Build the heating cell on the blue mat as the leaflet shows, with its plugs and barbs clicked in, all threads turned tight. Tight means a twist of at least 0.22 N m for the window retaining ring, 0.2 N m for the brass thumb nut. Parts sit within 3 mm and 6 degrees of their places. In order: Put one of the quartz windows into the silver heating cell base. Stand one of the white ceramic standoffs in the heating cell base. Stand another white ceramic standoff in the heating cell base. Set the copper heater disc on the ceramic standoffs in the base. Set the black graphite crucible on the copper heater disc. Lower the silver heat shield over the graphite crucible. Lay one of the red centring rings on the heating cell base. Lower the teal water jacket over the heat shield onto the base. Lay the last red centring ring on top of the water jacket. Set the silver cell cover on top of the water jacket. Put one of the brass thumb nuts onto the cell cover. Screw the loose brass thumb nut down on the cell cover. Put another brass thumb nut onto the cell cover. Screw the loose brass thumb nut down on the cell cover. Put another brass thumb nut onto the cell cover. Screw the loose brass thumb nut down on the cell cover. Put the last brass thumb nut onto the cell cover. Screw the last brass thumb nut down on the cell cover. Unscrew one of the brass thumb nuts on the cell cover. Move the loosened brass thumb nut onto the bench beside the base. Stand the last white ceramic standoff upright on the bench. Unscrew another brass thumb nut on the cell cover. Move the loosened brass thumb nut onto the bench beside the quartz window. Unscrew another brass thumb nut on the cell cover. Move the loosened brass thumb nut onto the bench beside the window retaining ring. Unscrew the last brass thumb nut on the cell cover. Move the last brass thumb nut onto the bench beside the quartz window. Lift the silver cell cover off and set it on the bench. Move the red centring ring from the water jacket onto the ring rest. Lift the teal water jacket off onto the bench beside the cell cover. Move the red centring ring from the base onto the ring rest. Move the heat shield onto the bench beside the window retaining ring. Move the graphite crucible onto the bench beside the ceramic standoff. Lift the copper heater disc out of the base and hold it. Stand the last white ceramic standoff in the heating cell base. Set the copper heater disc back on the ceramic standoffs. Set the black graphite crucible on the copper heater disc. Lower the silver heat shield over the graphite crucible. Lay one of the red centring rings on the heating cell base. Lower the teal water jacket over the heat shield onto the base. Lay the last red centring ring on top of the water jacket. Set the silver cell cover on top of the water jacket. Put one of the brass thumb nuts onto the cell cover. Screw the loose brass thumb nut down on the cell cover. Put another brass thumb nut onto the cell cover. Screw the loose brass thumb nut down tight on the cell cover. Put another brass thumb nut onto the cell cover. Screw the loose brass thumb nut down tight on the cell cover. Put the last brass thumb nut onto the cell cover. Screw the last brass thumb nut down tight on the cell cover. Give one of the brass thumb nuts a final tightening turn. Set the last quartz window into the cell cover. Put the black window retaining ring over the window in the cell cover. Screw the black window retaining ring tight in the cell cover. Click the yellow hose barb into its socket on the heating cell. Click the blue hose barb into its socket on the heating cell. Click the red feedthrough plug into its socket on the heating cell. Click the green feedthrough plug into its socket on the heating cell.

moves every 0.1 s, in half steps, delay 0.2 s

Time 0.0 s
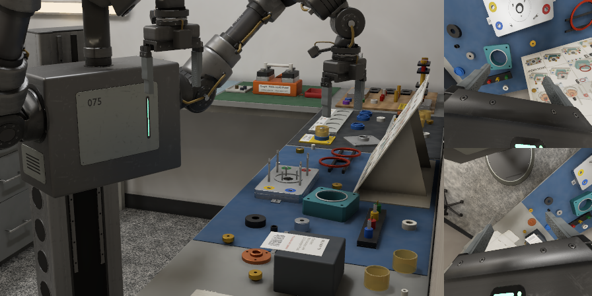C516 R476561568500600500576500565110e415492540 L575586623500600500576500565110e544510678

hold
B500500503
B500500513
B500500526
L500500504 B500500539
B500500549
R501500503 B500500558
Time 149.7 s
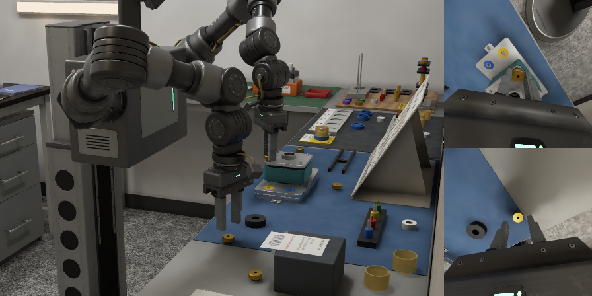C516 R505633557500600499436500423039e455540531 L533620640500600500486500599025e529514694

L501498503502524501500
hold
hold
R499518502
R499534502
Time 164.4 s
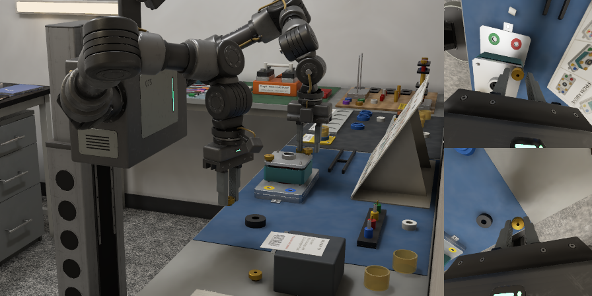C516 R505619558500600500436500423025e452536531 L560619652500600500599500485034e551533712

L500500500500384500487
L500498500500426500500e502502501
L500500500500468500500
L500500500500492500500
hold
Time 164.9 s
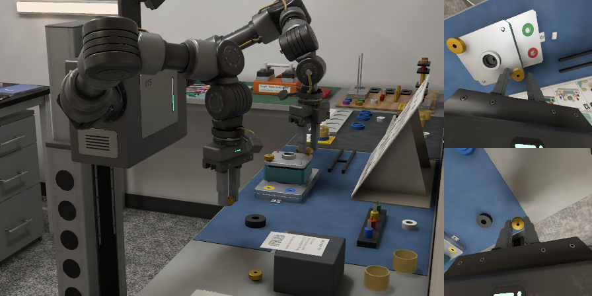C516 R505619558500600500436500423025e452536531 L560619652500600500574500568025e551533712

hold
L499500502500500500495
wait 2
L499500502500550500500
L499500502500600500500e490482498
L499500502500622500500
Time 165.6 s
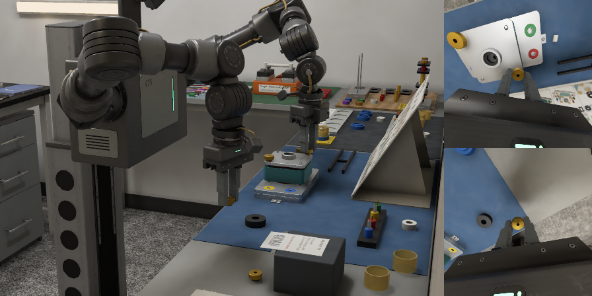C516 R505620558500600500436500423025e452536531 L560619652500600500581500559025e551533712

L499500502500624500500
L499500502500622500500e483476493
L499500502500622500500
L500500500500622500500
L502500501500624500500e482478491
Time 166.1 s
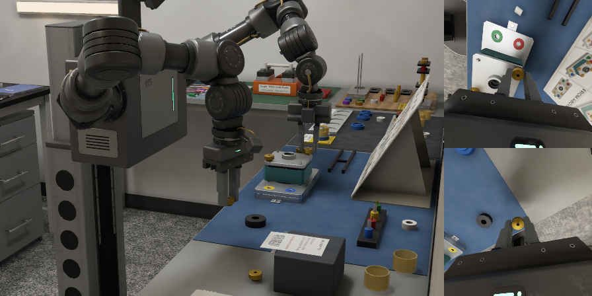C516 R505620558500600500436500423025e452536531 L559619652499600499589500454025e547527711

L502500501500624500500
L502500501499622497500
L502500501498622499500e493490497
L502500501498624499500
L502500501498624499500e500500500
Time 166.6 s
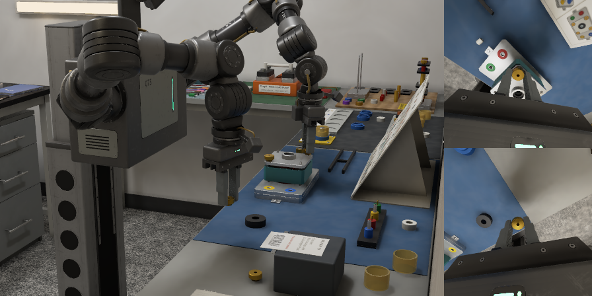C516 R505619558500600500436500423025e452536531 L559619653499600500498500400025e543523709

L503500499499622497500e504506502
L501500498498624499500
L501500498498622499500e500500500
L500500500500622500500e502502501
L500500500500624500500e504506502
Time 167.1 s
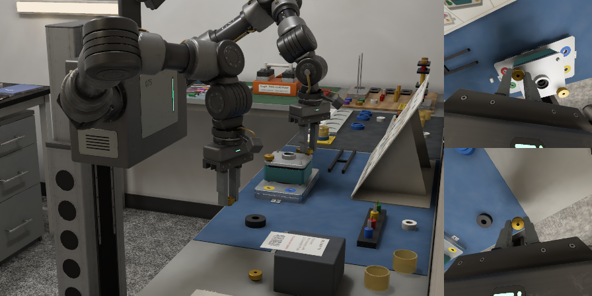C516 R505619558500600500436500423025e452536531 L559619652500600500409500458025e543522708

L500500500500622500500
L500500500500622500500e502500501
L500500500498622499500
L500500500498622499500e501502503
L500500500500624500500
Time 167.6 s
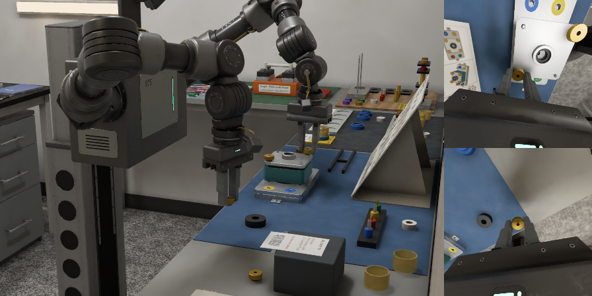C516 R505619558500600500436500423025e452536531 L559619652500600500423500563024e543522708

L500500500500616500500
L500500500500574500500
L500500500500532500510
L500500500500506500500
L500500500500488500500
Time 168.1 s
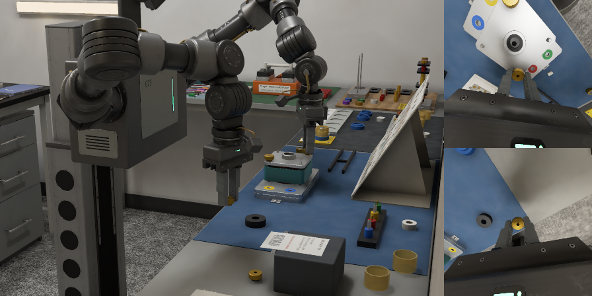C516 R505619558500600500436500423025e452536531 L559619652500600500491500600029e541521708

L500500500500446500500
L500500500500404500500
L502500501500384500500
L500500500500380500500
L500500500500376500500
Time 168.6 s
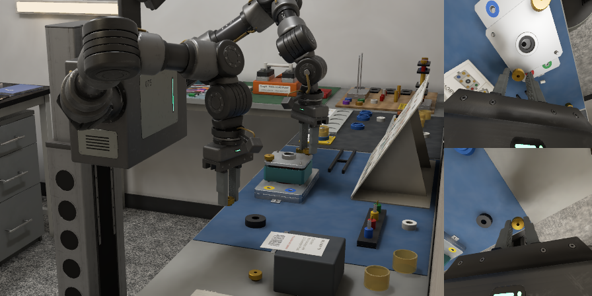C516 R505619558500600500436500423025e452536531 L559619652500600500438500578034e544524709

L499500502502376501500
L499500502502378501500
L500500500500378500500e513518505
L500500500500378500500
L500500500500378500500
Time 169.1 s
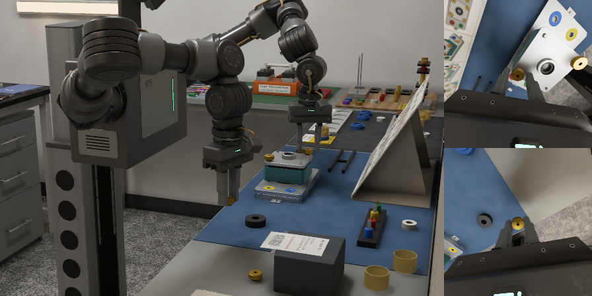C516 R505620558500600500436500423025e452536531 L559619652499600500402499478034e549530711

L500500500500378500500e510516502
L500500500500376500500e500500500
L500500500502376501500
L497500501502376501500e499498497
L500500500500376500500
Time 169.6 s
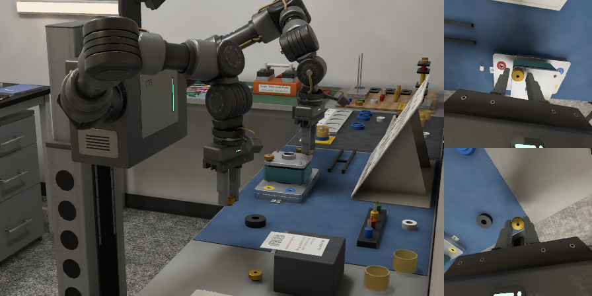C516 R505620558500600500436500423025e452536531 L559619652499600500476500403034e551533712

L500498500500376500500e497496501
L500500500500378500500e498496499
L500500500502378501500e498498499
L499500502502378501500e500500500
L499500502500376500500
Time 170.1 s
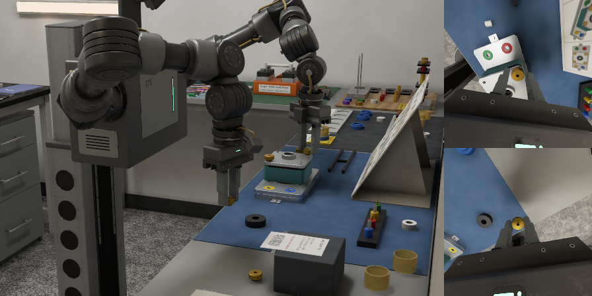C516 R505619558500600500436500423025e452536531 L559619652500600500577500436034e551533712

L500498500500376500500e498496499
L500500500500376500500
L500500500500376500500e496494498
L500500500500386500487
L500500500500424500500e498498499
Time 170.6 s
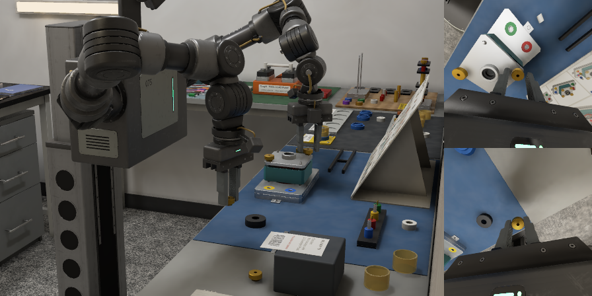C516 R505620558500600500436500423025e452536531 L560620652500600500591500542034e551533712

L500500500500468500500
hold
hold
L500500500500500500495
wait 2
L500500500500550500500
L500500500500600500500
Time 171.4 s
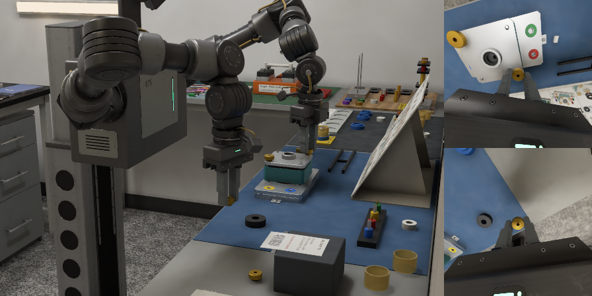C516 R505619558500600500436500423025e452536531 L560619652500600500571500570025e550533712

L500500500500622500500e488478497
L500500500500620500500
L499500502500622500500
L499500502500622500500e483476495
L500500500500624500500
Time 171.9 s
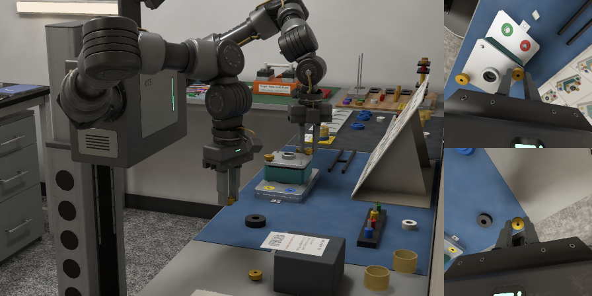C516 R505619558500600500436500423025e452536531 L559619652500600500599500488024e548529711

L502500501500624500500
L502500501498622499500e482476492
L502500501498622499500e487484495
L502500501499622497500
L502500501498624499500e498500499
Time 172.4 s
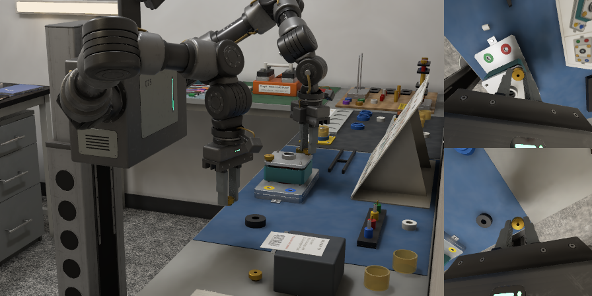C516 R505619558500600500436500423025e452536531 L559620652499600500532500405024e544523709

L502500501498622499500e502502501
L503500499498624499500e506506502
L501500498498622499500
L501500498498624499500e502502501
L501500498498622499500
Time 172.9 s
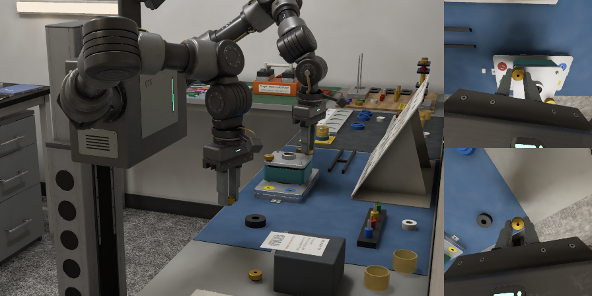C516 R505619558500600500436500423025e452536531 L559620653499600500429500430024e543523708

L501500498498624499500e504504502
L501500498498622499500
L501500498500622500500e502502501
L501500498500622500500
L499500497500624500500e502502501
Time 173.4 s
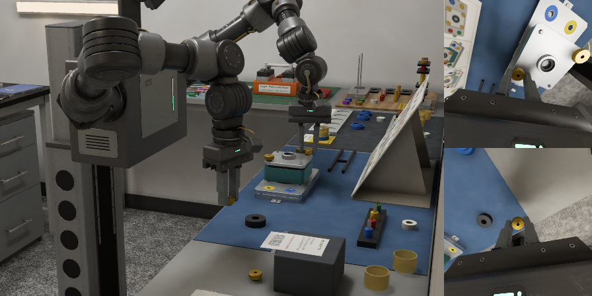C516 R505619558500600500436500423025e452536531 L559620653500600500405500533024e543523708

L498500499498622499500
L498500499499616502500
L498500499500576500500
L498500499500532500510
L498500499500506500500
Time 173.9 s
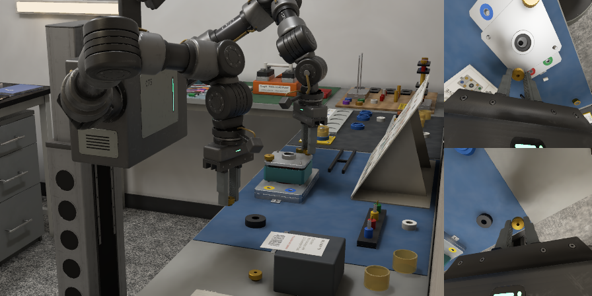C516 R505619558500600500436500423025e452536531 L560620653500600500482500598024e542521708

L498500499500488500500
L500500500500446500500
L500500500500404500500
L501500503500382500500
L499500502500376500500
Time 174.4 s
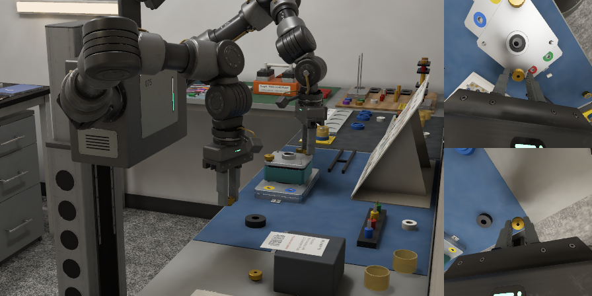C516 R505620558500600500436500423025e452536531 L559620652500600500465500594034e543523708

L500500500500376500500e514518508
L500500500500378500500
L500500500500376500500
L500500500500378500500
L500500500500378500500
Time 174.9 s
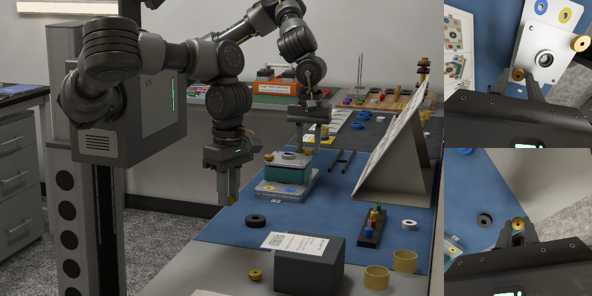C516 R505620558500600500436500423025e452536531 L559620652500600500400500509034e548529711

L500500500500376500500
L500500500500378500500e510516502
L500500500500380500500e500500500
L498500499500378500500
L497498501500376500500e499498502
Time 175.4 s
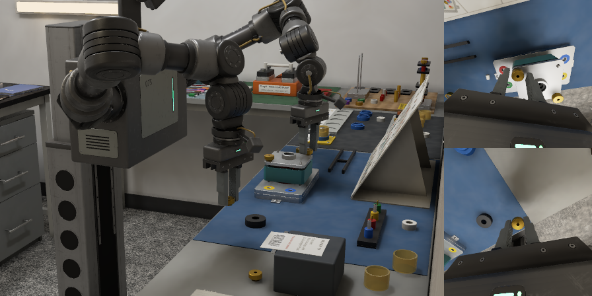C516 R505619558500600500436500423025e452536531 L560620652500600500448500415034e551533712

L500500500499376502500e498496499
L500500500499378502500e500500500
L499500502502376501500e499500497
L501500503502376501500
L500498500500378500500e498498499
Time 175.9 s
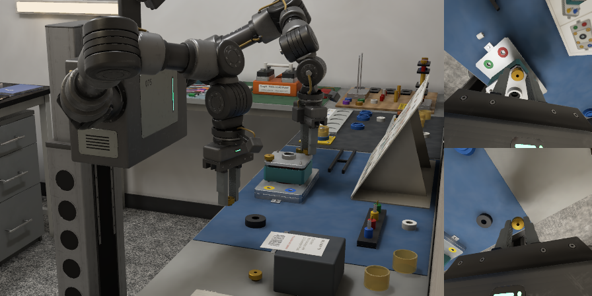C516 R505620558500600500436500423025e452536531 L559620652499600499554500416034e551533712

L500500500500378500500
L500500500500378500500e496494498
L500500500500378500500e498496499
L500498500500378500500e503502499
L500500500500384500487e500500500
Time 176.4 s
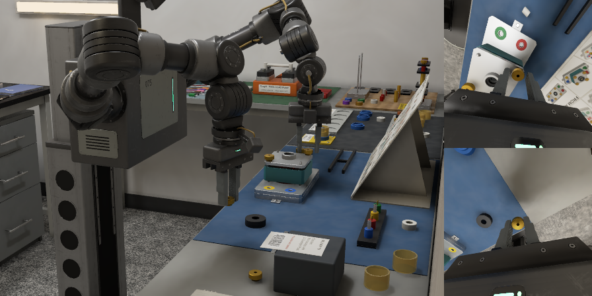C516 R505619558500600500436500423025e452536531 L560620652500600500599500511034e551533712

L500500500499426502500
L497500501499468502500
L499500502500492500500
L500500500
hold
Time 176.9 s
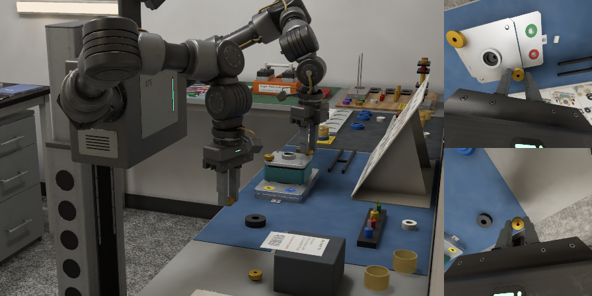C516 R505620558500600500436500423025e452536531 L560620652500600499570501571025e551533712

L500500500500500500495
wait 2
L500500500500550500500e493486497
L500500500500600500500
L500500500500620500500
L500500500500622500500e485478494
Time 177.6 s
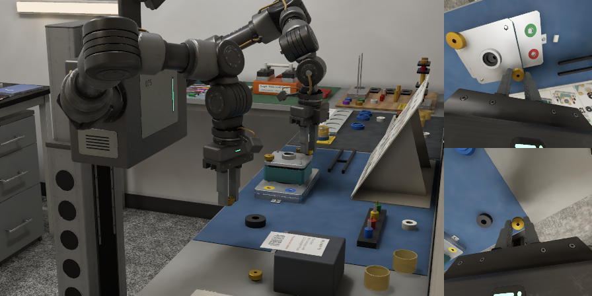C516 R505619558500600500436500423025e452536531 L560620652500600500585501553025e550531711

L500500500500622500500
L500500500498622499500
L500500500498624499500e483476495
L500500500498624499500
L502500501499624497500
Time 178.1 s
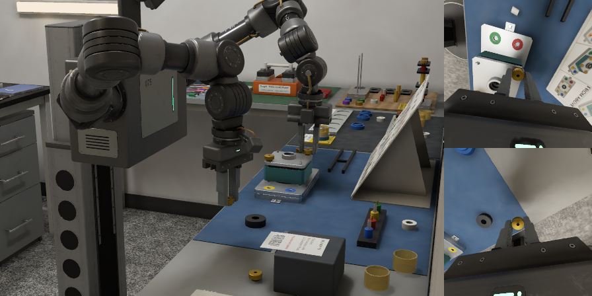C516 R505620558500600500436500423025e452536531 L559620652499600499585501448025e546526710

L502500501499624497500e492490494
L502500501499622497500
L502500501500622500500e498498499
L500500500500622500500
L501500498498622499500e504504502
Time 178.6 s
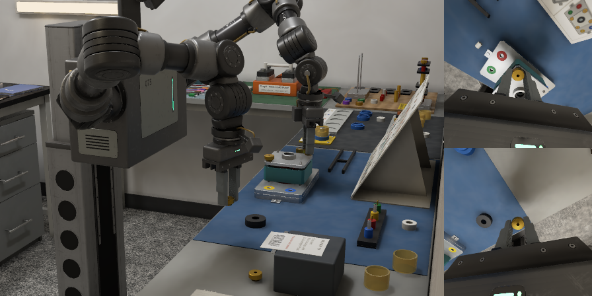C516 R505619558500600500436500423025e452536531 L559620653499600500490500401025e543523708

L501500498498624499500
L501500498498624499500e502504501
L501500498498622499500e503504503
L500500500500622500500e502502501
L500500500500624500500e500500500
